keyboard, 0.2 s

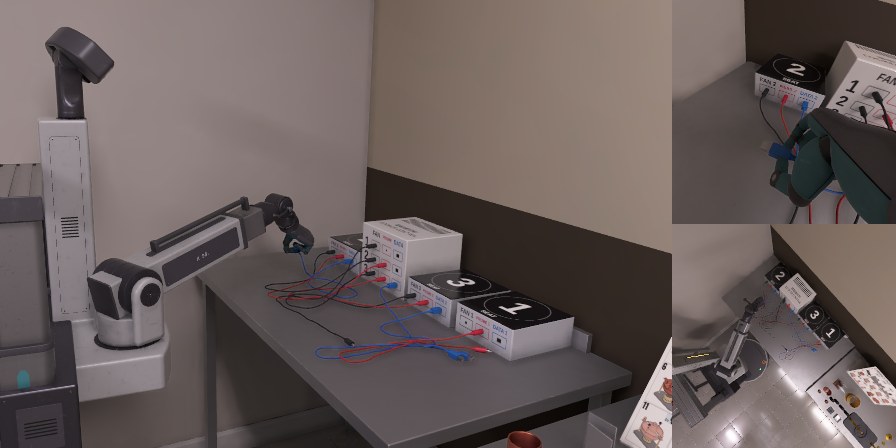R -112 600 2019, -24 91 33, 90 7 44, 0, tips 18 35 104, 19 59 104, 7 33 70, -8 28 64, -17 31 56. Base. Camera 683, 1 24 97, 100 -3 0

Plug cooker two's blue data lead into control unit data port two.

> d24 r7 s16 e8
